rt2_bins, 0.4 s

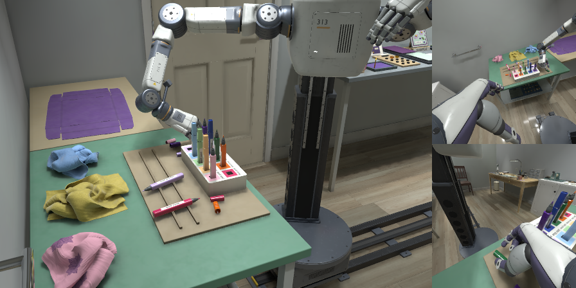R 222 -472 852, -50 26 -82, 39 92 6, 16, tips 15 25 124, 16 68 125, 6 44 75, -10 40 66, -21 39 60. L 401 79 1254, -31 -16 -94, -60 80 6, 96, tips 15 12 123, 21 -106 124, 4 -106 125, -13 -107 122, -28 -104 102. Base. Camera 1503 -284 1456, -89 -8 -45, -9 100 0

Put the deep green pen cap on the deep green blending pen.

0 129 127 125 126 143 74 212 128 128 128 128 128 128 128 128 128 128 128 128 128 128 128 128 128 128 128 128 128 0 128 128 128 128 128 128 128 128 128 128 128 128 128 128 128 128 128 128
